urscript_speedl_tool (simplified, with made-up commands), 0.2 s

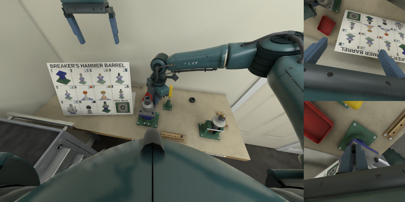R 19 414 346, -6 100 -5, 58 -1 -82, 8. L -182 137 393, 0 100 0, -100 0 0, 110. Base. Head 0 50. Camera 544, 0 77 64, 100 0 0

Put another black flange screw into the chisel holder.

right: speedl(in_tool([0.003, 0.001, 0.009, 0.00, 0.00, 0.00]), a=5)
right: rq_move(254)
left: speedl(in_tool([0.000, 0.000, 0.000, 0.00, 0.00, 0.00]), a=5)
left: rq_move(0)
set_base([0.000, 0.000, 0.00])
set_head([0.00, 0.00])
